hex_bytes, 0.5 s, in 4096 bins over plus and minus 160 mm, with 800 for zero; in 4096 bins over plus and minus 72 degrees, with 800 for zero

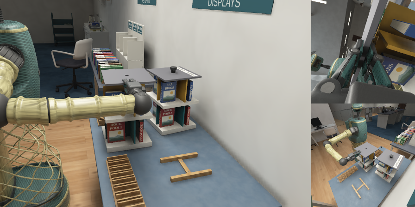R -113 352 1061, -31 -3 95, 0 100 3, 10. Base. Camera 725, 1 39 92, 100 -4 0

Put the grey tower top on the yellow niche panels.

7CB85585C7FE7C9808FFF800800800
